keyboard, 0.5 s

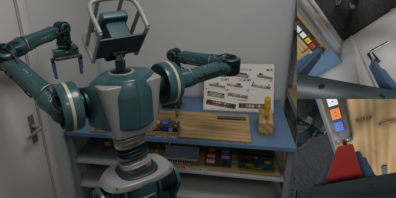R 108 604 1556, 0 100 0, 25 0 97, 42. L -397 418 1401, 0 100 0, -87 0 -49, 110. Base. Camera 836, -2 38 93, 100 6 0

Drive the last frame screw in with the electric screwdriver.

R> f3 w2 x10
